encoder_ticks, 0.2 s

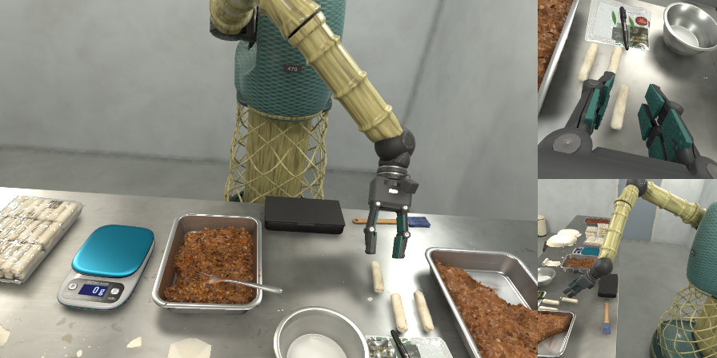R joints 113 -6 45 90 66 56 120, 844 181 83, 69 -10 -72, -16 -99 -1, 44. Torso joints 592. Camera 1411 -107 598, -84 4 -54, 0 100 8
3338,1975,2562,3071,2802,2687,3410,44,592

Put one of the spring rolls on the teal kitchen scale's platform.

3318,1973,2552,3057,2784,2677,3414,39,592
